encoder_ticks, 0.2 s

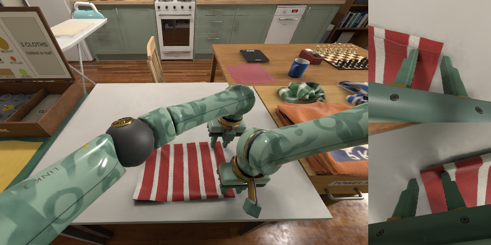R joints 111 40 -116 134 99 -80 115, 377 -138 779, 1 5 -100, -5 100 5, 35. L joints 88 -21 -80 44 103 -114 -76, 539 -128 780, 1 7 -100, 6 -100 -7, 35. Torso joints 198. Base. Head 0 46. Camera 212 0 1231, 70 0 -72, 0 -100 0
3310,2498,725,3567,3177,1139,3358,35,3053,1812,1143,2552,3215,752,1189,35,198,0,0,2048,2049,2569

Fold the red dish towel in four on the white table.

3310,2498,725,3568,3177,1138,3358,35,3052,1815,1142,2559,3216,751,1192,35,198,0,0,2048,2049,2570
